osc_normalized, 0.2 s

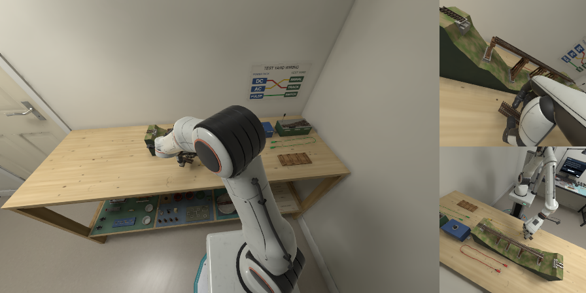R 587 286 41, 1 1 -100, 91 -42 0, 11, tips 24 44 154, 25 89 156, 9 62 97, -14 59 86, -30 57 78. Base. Camera 22 150 726, 69 -7 -72, -10 -99 0

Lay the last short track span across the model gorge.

[0.055, 0.057, 0.247, 0.000, -0.004, 0.042, 1.00, 0.000, 0.000, 0.000, 0.000, 0.000, 0.000, 0.000, 0.000, 0.000, 0.000, 0.000, 0.000, 0.000, 0.000, 0.000, 0.000, 0.000, 0.000]
